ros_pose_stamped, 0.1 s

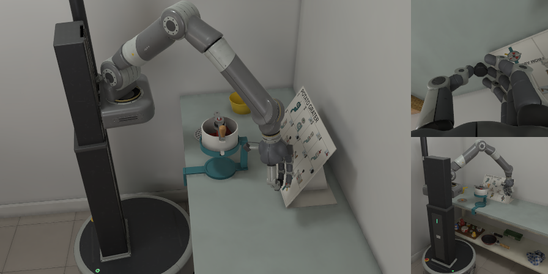R 529 -471 156, 15 -11 -98, 58 81 0, 27, tips 0 -24 175, 30 18 177, 0 27 179, -30 19 177. Base. Camera 63 -1554 1212, 16 79 -60, 97 -22 -3
pose: {position: {x: 0.5295, y: -0.4709, z: 0.1563}, orientation: {x: 0.303, y: 0.948, z: -0.031, w: 0.090}}
gripper: {position: 0.0268}
thumb: {thumb_x: 0.0000, thumb_y: -0.0235, thumb_z: 0.1751}
index: {index_x: 0.0303, index_y: 0.0184, index_z: 0.1769}
middle: {middle_x: 0.0000, middle_y: 0.0266, middle_z: 0.1787}
ring: {ring_x: -0.0303, ring_y: 0.0186, ring_z: 0.1767}
base: {forward: 0.0000, left: 0.0000, turn_left: 0.000}

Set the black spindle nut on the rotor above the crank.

pose: {position: {x: 0.5153, y: -0.4283, z: 0.1869}, orientation: {x: 0.249, y: 0.965, z: -0.021, w: 0.086}}
gripper: {position: 0.0118}
thumb: {thumb_x: 0.0000, thumb_y: -0.0174, thumb_z: 0.1733}
index: {index_x: 0.0303, index_y: 0.0189, index_z: 0.1769}
middle: {middle_x: 0.0000, middle_y: 0.0161, middle_z: 0.1759}
